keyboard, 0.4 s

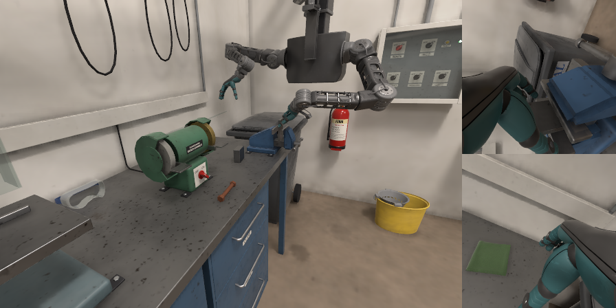R -26 151 1405, -12 98 -18, -85 -1 53, 96, tips 15 -12 123, 21 106 124, 4 106 125, -13 107 122. L 272 294 1217, -63 70 32, -48 -4 -87, 56, tips 15 2 124, 15 -94 125, 6 -43 73, -10 -41 65. Base. Camera 1364, -2 35 94, 100 6 0

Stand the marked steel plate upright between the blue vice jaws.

L> d39 r57 s22 x1 thumb 0 -2 0
